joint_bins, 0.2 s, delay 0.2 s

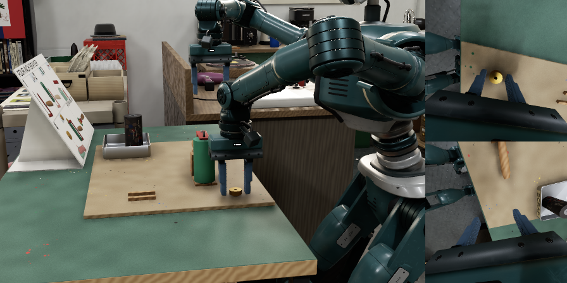R joints 121 44 -104 111 -66 91 -26, 402 -169 192, 0 0 -100, 100 0 0, 72. L joints 112 40 -123 116 -83 67 159, 398 166 26, 0 1 -100, 100 0 0, 42. Torso joints 354. Base. Camera 606 1238 427, -14 -96 -26, -99 15 -1

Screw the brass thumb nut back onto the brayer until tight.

128 128 128 128 128 128 128 166 128 128 128 128 128 128 128 37 128 128 128 128
